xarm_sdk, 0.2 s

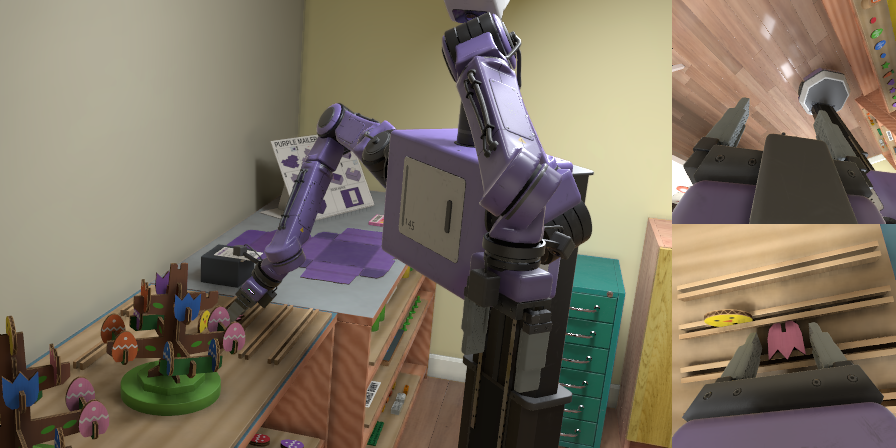R 313 -505 815, 44 -39 -81, -66 -75 0, 68. L 333 483 1149, 0 0 -100, 0 -100 0, 94. Base. Camera 922 1194 1560, -44 -86 -27, -90 44 6
right.set_servo_cartesian([313.3, -505.1, 815.3, -179.9, -36.1, -41.3])
right.set_gripper_position(613)
left.set_servo_cartesian([333.0, 483.4, 1149.3, -180.0, 0.0, 0.0])
left.set_gripper_position(850)
base.move(0.0, 0.0, 0.0)

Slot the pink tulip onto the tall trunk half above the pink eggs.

right.set_servo_cartesian([313.4, -505.0, 814.1, -179.9, -36.1, -41.3])
right.set_gripper_position(251)
left.set_servo_cartesian([333.0, 483.2, 1149.3, -180.0, 0.0, 0.0])
